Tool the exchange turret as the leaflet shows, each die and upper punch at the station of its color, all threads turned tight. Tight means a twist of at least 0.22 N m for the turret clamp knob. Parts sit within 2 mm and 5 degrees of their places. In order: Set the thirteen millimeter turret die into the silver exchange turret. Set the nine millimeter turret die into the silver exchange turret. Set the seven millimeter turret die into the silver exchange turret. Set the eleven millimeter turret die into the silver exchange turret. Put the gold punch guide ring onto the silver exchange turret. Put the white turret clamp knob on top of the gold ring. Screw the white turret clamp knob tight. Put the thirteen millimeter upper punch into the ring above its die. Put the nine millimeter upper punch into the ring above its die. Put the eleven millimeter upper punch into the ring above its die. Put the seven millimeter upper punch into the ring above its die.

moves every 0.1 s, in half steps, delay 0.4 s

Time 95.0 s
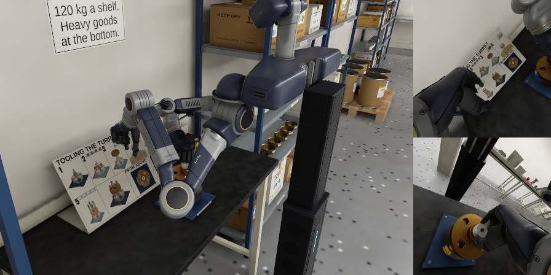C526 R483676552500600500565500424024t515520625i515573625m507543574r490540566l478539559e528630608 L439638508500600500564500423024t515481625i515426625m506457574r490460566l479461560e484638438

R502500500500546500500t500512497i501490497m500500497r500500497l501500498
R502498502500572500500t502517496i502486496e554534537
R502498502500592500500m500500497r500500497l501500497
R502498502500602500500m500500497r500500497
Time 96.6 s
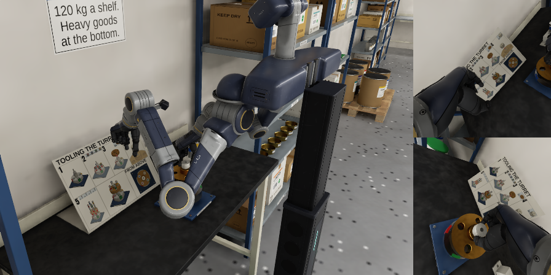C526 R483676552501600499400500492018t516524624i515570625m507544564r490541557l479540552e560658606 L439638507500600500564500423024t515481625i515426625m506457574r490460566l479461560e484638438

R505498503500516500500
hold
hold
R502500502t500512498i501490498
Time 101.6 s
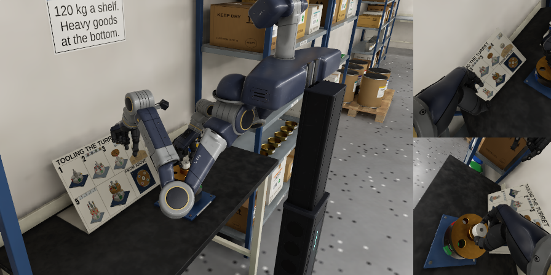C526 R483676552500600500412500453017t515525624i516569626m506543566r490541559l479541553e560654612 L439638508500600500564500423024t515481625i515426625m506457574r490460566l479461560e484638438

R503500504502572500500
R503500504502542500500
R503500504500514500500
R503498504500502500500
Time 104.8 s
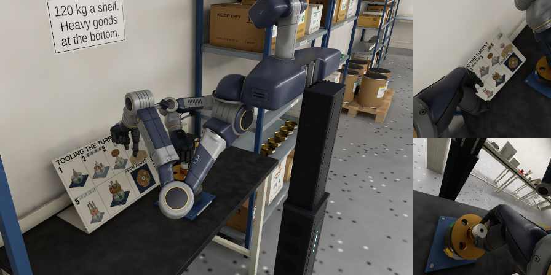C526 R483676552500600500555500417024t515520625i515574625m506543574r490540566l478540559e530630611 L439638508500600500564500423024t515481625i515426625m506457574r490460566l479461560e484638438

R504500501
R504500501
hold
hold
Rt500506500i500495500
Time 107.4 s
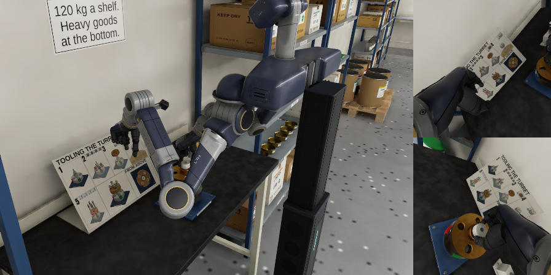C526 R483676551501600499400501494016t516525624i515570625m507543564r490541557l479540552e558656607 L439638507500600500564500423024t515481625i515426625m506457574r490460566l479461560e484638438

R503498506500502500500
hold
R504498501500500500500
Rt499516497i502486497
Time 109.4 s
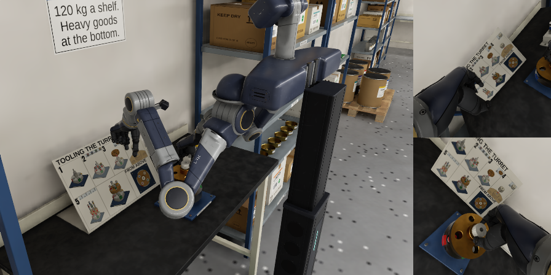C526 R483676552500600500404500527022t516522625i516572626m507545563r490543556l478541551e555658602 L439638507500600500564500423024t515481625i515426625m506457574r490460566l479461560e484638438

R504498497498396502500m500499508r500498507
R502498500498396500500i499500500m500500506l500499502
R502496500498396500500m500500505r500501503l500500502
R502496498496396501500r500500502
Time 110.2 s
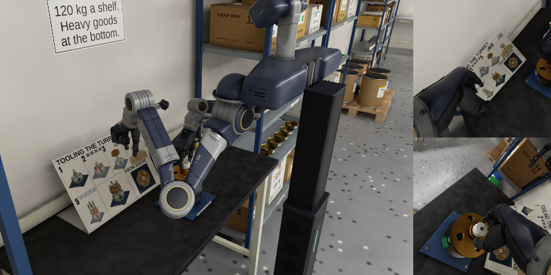C526 R483676552500600501467501405025t515519625i515574626m507543573r490541563l478539557e548640620 L439638508500600500564500423024t515481625i515426625m506457574r490460566l479461560e485638438

R504498501500476500500l501500501
hold
hold
hold
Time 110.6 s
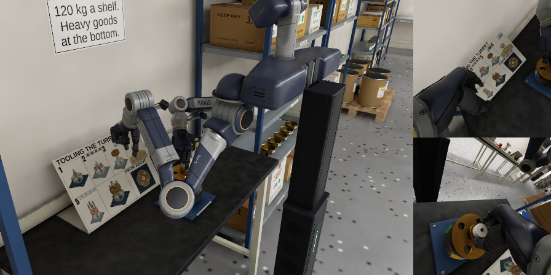C526 R483676552500600500527500404024t515519625i515574626m507543574r490541565l478539558e537634616 L439638507500600500564500423024t515481625i515426625m506457574r490460566l479461560e485638438

hold
Rt499506500i500494500
hold
R502498500500502500500t500505500i500494500
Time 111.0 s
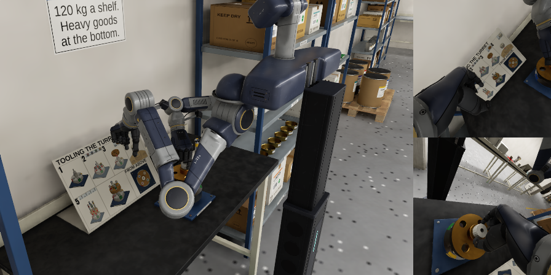C526 R483676552500600500537500407024t515519625i515574626m507543574r490540566l479539559e534632615 L439638508500600500564500423024t515481625i515426625m506457574r490460566l479461560e484638438

R502498500500506500500t501505499i501494499
R502500500500522500500t502518495i503482495m500500498r500501498l500500498
R502500502500542500500t503529490i505471489m500500497r500500497
R502498502500568500500t503533488i504469487m500500497r500500497l501500497e554528529
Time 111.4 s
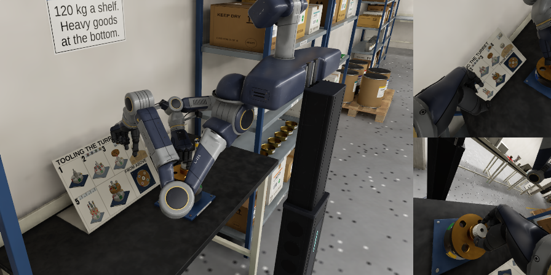C526 R483676552500600500537500407020t515522625i515571626m507543574r490540566l479539559e534632615 L439638507500600500564500423024t515481625i515426625m506457574r490460566l479461560e484638438

R502498502500588500500i503468487m500500497r500500497
R507498503500596500500t507531489i498469487m500500497r500500497l501501498
R506496501500598500500t513530489i492470487m500500497r500500497l500500498
R502498502500598502500t516530489i498469487m500500497r500500497l500500498
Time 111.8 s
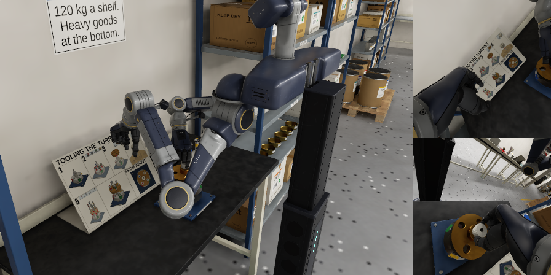C526 R483676552501600500514500401016t513525624i519568626m507543572r490540564l479539557e541636618 L439638507500600500564500423024t515481625i515426625m506457574r490460566l479461560e484638438

R499498504500594500500i503469487m500500497l500500498
R501498504500574500500m500500497r500501497l500501498
R502498502500552500500e509518482
R504498501500542500500t504532488i505470488m500501498l500501498
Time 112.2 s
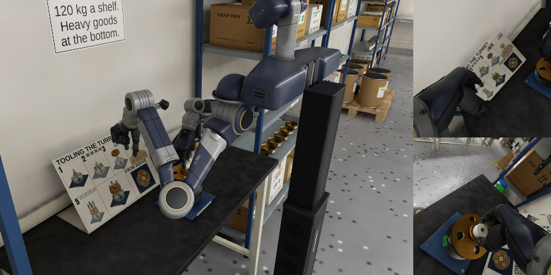C526 R483676551501600500453500412015t510525624i517568625m507543568r490540561l479540555e553643621 L439638508500600500564500423024t515481625i515426625m506457574r490460566l479461560e484638438

R504498501502540500500
R504498499500540500500i501468487m500501498r500501499l500501499
R507498493500538498500t507531488i492467485m500501499
R505498495500538500500t513531488r500501499
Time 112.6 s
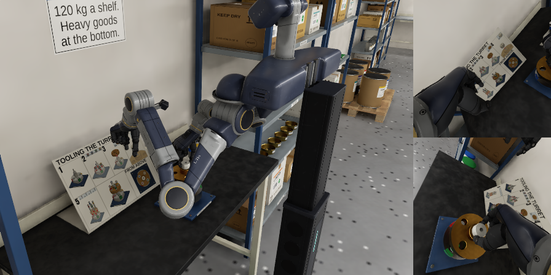C526 R483676552500600499414500450016t517525624i515568625m507543565r490541558l478540552e559650617 L439638507500600500564500423024t515481625i515426625m506457574r490460566l479461560e484638438

R502498502502536500500t514531488i499468486r500502499
R503498506502524500500t515533488i503470488
hold
hold
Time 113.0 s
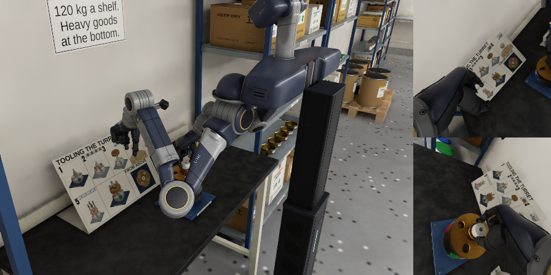C526 R483676551500600499402500481016t511525624i518568626m507545563r490542556l478542551e558654610 L439638507500600500564500423024t515481625i515426625m506457574r490460566l479461560e485638438

hold
R504498499500510500500
R504498501500518500500t514533487
R504500501500520500500
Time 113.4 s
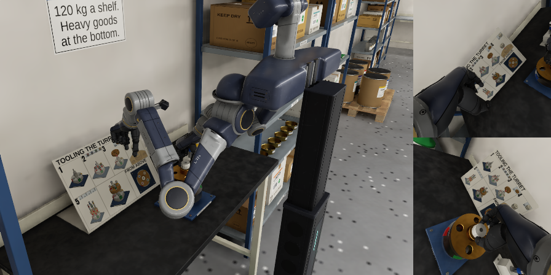C526 R483676552500600500400500494017t513525624i517568625m507545563r490543556l478542551e558655608 L439638508500600500564500423024t515481625i515426625m506457574r490460566l479461560e484638438

R504500501500518500500e486498492
R504498499500512500500
hold
R504498501500504500500
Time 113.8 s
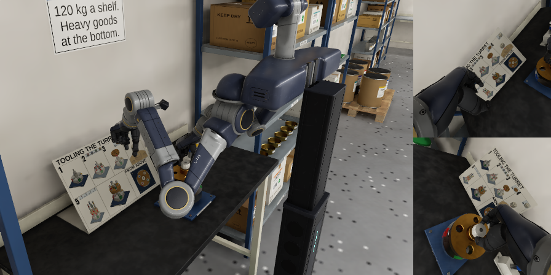C526 R483676552500600500400500502017t513525624i517568625m507545563r490543556l478542551e557656606 L439638508500600500564500423024t515481625i515426625m506457574r490460566l479461560e484638438

Rt515533487i503471488
R504500499500504500500
R504500499500510500500
R504500497500516498500t515533487i500469487
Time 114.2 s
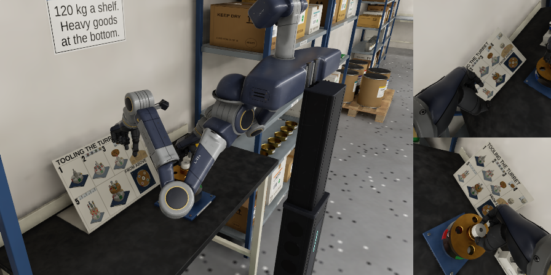C526 R483676552500600500400500508017t513525624i517568625m507545563r490543556l478542551e555656606 L439638508500600500564500423024t515481625i515426625m506457574r490460566l479461560e484638438

R503500495500520498500
R504500497500520500500
R504500499500514500500t516533487i502470488
hold
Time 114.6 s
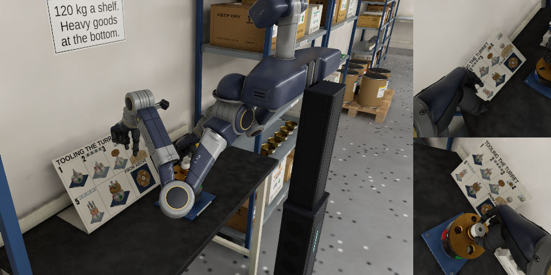C526 R483676553500600500401500512016t515525624i521568626m507545563r490543556l478542551e555656606 L439638508500600500564500423024t515481625i515426625m506457574r490460566l479461560e484638438

hold
Ri501469487
R502498498500500500500
hold
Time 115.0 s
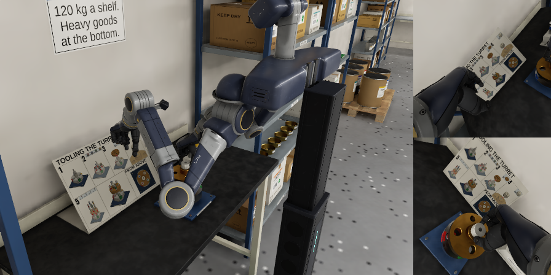C526 R483676553500600500403500523017t518524624i519567626m507545563r490543556l478542551e554656604 L439638508500600500564500423024t515481625i515426625m506457574r490460566l479461560e484638438

Rt510534487i504474490
hold
R501498494t508529490i504478492
Rt503512497i501490497
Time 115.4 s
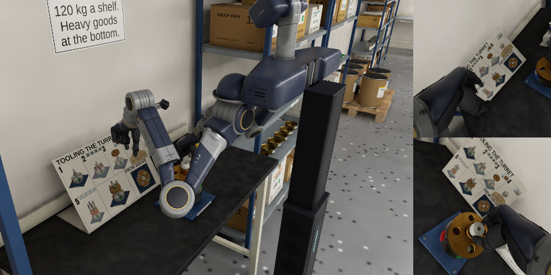C526 R483676554500600500403500522016t520524624i515566625m507545563r490543556l478542551e554656604 L439638508500600500564500423024t515481625i515426625m506457574r490460566l479461560e484638438

Rt500499500i500501500
Rt501498500i500501500
Rt502497500i500502500
Rt502497500i500503500
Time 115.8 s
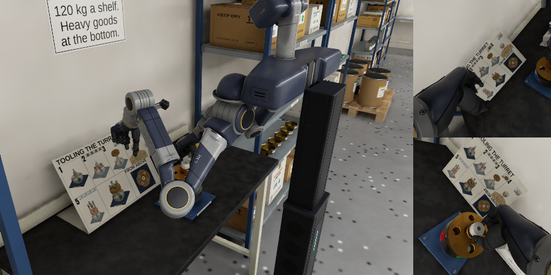C526 R483676554500600500402500522016t520524624i515566625m507545563r490543556l478542551e554656604 L439638508500600500564500423024t515481625i515426625m506457574r490460566l479461560e484638438

Rt499495500i500506500m500499504r500498504l501498502
Rt496497500m500499506l501497503
Rt496499500m500500506r500498507l500498505
Rt497501500m500500506
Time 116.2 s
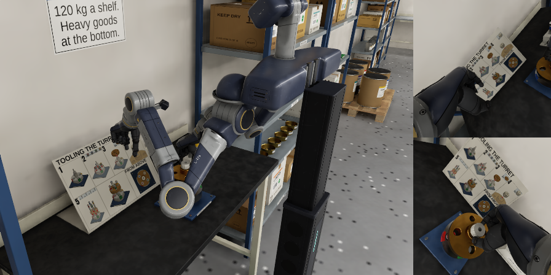C526 R483676553500600500403500523022t520521625i515569625m507545563r490543556l478542551e554656604 L439638507500600500564500423024t515481625i515426625m506457574r490460566l479461560e484638438

Rm500500505l500500502
Rt499501500m500499504r500500502l501500502
Rr500500502
Rl500500502
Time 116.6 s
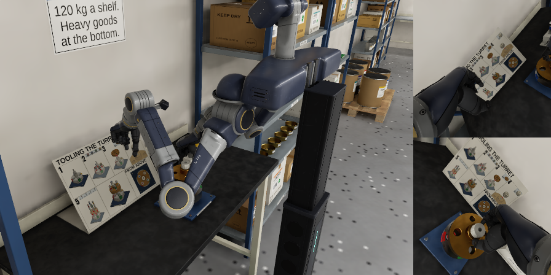C526 R483676553500600500403500523027t516518625i515575625m507544570r490541563l478539556e554656603 L439638508500600500564500423024t515481625i515426625m506457574r490460566l479461560e484638438

Rt500501500r500500502l500500502
hold
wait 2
R504498501
hold
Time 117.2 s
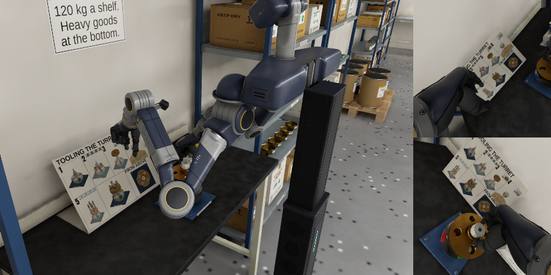C526 R483676553500600500403500523025t515519625i515575625m507543574r490540566l479539559e554656604 L439638508500600500564500423024t515481625i515426625m506457574r490460566l479461560e484638438

hold
R504486497t499497500i500502500
R504474497
R505468517500494500500t500497500
R508470543500490500500t500499500i500501500
R511478573500486500500
R513490593500480500500e569500546
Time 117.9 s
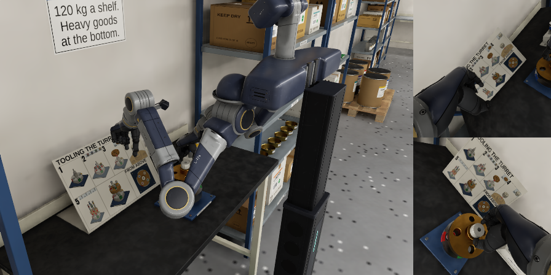C526 R483674553500600500403500523026t515518625i515576625m507543574r490541566l479539559e553656603 L439638508500600500564500423024t515481625i515426625m506457574r490460566l479461560e484638438

R515498601498478502500e581500544
R515502603500476502500e582498536
R515508603500476500500e574494529
R515508603500476500500
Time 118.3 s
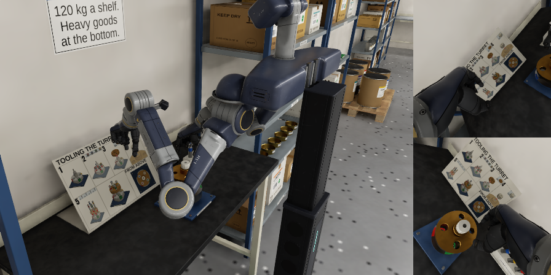C526 R484669567501600500401500512029t515516625i515577625m507543574r490541566l479539559e561655611 L439638508500600500564500423024t515481625i515426625m506457574r490460566l479461560e484638438

R515508603500474500500
R513508603500474502500
R513510601500476502500
R515510601502476500500
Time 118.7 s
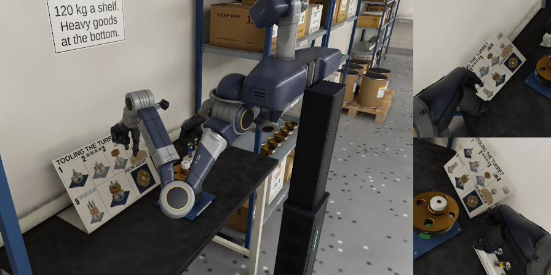C526 R487670586500600500400500496029t515516625i515577625m507543574r490541566l479539559e574655616 L439638508500600500564500423024t515481625i515426625m506457574r490460566l479461560e484638438

R515512601502476500500
R514516599500478500500e511472528
R512524589500480500500
R511528573500484502500
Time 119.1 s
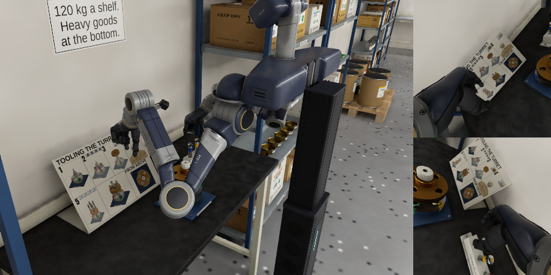C526 R489672609500600500403500477029t515516625i515577625m507543574r490541566l479539559e585651621 L439638508500600500564500423024t515481625i515426625m506457574r490460566l479461560e484638438

R508526545500488502500
R504522522
R503514506502496500500
hold
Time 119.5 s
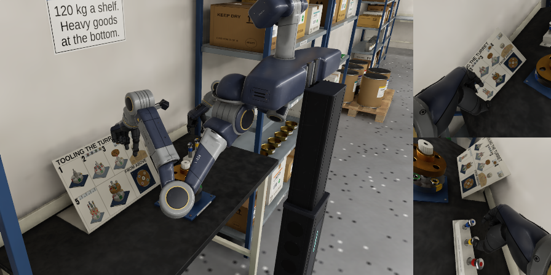C526 R492677629500600499407500462029t515516625i515577625m507543574r490541566l479539559e587646627 L439638508500600500564500423024t515481625i515426625m506457574r490460566l479461560e484638438

hold
R502498500
R502500500t500505500i500496500
R502510498500502500500t500506500i500495500
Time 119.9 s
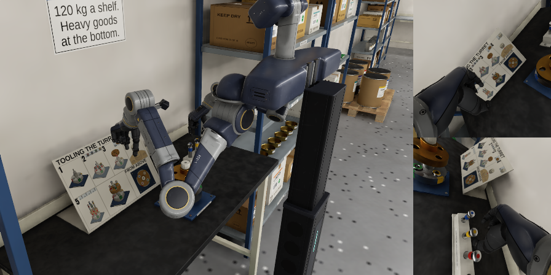C526 R492681634500600500409500458029t515516625i515577625m507543574r490541566l479539559e587646627 L439638508500600500564500423024t515481625i515426625m506457574r490460566l479461560e484638438

R503520493i500495500
R503526493t500505500i500495500
R503526495t500505500i500495500
R504520499t500505500i500495500
R502514500t500505500i500495500
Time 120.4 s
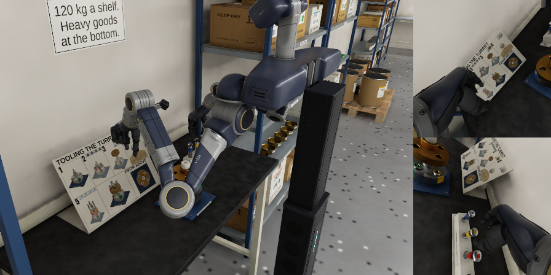C526 R492682634500600500409500458024t515520625i515574625m507543574r490541566l479539559e587646627 L439638508500600500564500423024t515481625i515426625m506457574r490460566l479461560e484638438

Rt500505500i500495500
R502500498500502500500t500505500i501495500
Rt500503499i500497499
R502500500t500508498i501492498m500500499r500500498l500500499
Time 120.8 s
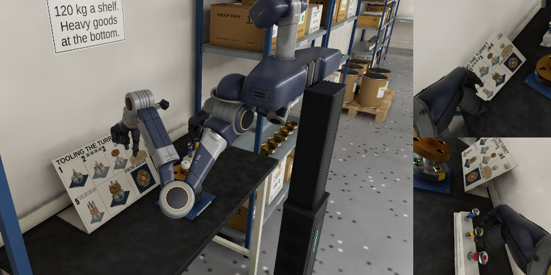C526 R493688633500600500409500458014t515526625i515568625m507543574r490541566l479539559e587648624 L439638508500600500564500423024t515481625i515426625m506457574r490460566l479461560e484638438

Rt501513496i502487496m500500497r500500497l501500497
R502498500500502500500t501515496i502486496
Rt501515496i502486496m500500497r500500497l501501497
Rm500500497r499500497l501500497
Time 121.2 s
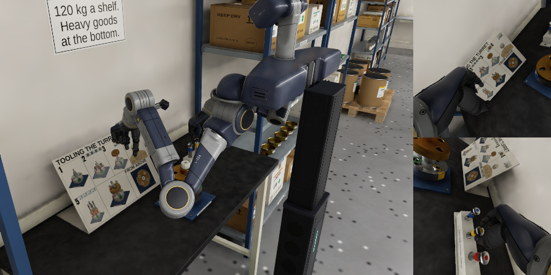C526 R493688633500600500409500459011t515529625i515565625m507543574r490541566l479539559e588649624 L439638508500600500564500423024t515481625i515426625m506457574r490460566l479461560e484638438

R502490500m500500497l500500498
R502480500m500500497r500500497l500500498e502488510
R502464500e501484516
R504452499m500500497r500501497l500501498e499482516
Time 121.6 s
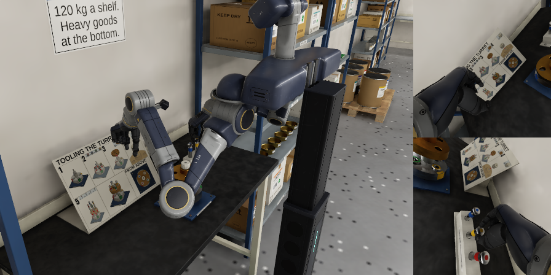C526 R493688633500600500408500460009t515529625i515564625m507544570r490541562l479539555e588649624 L439638508500600500564500423024t515481625i515426625m506457574r490460566l479461560e484638438

R504434497500502500500e496478521
R501418496500504500500m500500497r500501498e493470526
R499406486500508500500t502515496m500501498r500501498l500501499e491468528
R497400472500512500500e487466527
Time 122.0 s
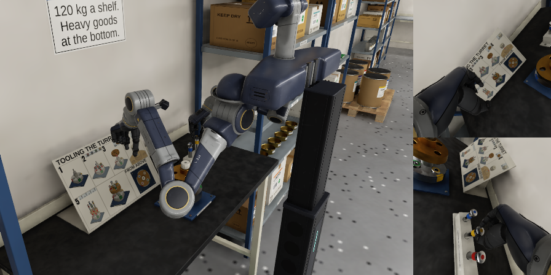C526 R493682633500600500408500460010t515529625i515564625m507544566r490541559l479540553e588646626 L439638508500600500564500423024t515481625i515426625m506457574r490460566l479461560e484638438

R493408448500514500500e482472522
R489422427500518500500m499501499r499501499l500501499e475476517
R485442409498520500500e465484510
R482460400498520500500e456488506
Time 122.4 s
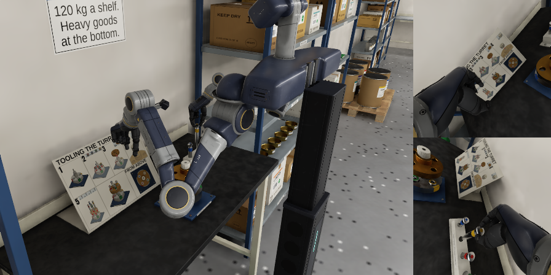C526 R492665632500600500406500465010t515530625i515564625m507544564r490542557l478541552e587641631 L439638508500600500564500423024t515481625i515426625m506457574r490460566l479461560e484638438

R480474394500520500500e447492502
R482482391500520500500e436492497
R482488391498520498500e426490493
R482488391498520500500e414488487
